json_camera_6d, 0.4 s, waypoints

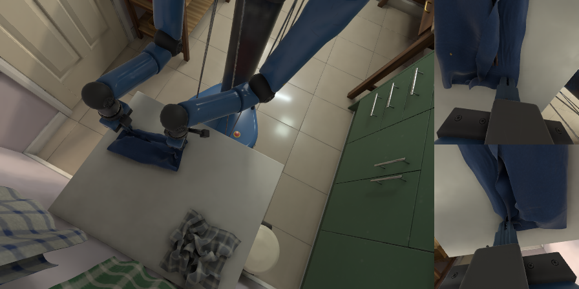R -344 -68 754, -8 29 95, -45 84 -30, 3. L -135 -7 754, -8 29 95, 29 -91 30, 3. Base. Camera 1521, 8 -30 -95
{"right": {"position": [-0.344, -0.068, 0.754], "rotation": [0.890, 0.451, -0.064, -0.448, 0.843, -0.296], "gripper": 0.003}, "left": {"position": [-0.135, -0.007, 0.754], "rotation": [-0.955, -0.297, 0.013, 0.287, -0.909, 0.304], "gripper": 0.003}, "base": [0.000, 0.000, 0.000]}

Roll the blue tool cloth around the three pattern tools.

{"right": {"position": [-0.343, -0.071, 0.745], "rotation": [0.891, 0.450, -0.066, -0.448, 0.845, -0.291], "gripper": 0.000}, "left": {"position": [-0.134, -0.009, 0.745], "rotation": [-0.953, -0.304, 0.009, 0.292, -0.906, 0.307], "gripper": 0.000}, "base": [0.001, 0.000, 0.000]}
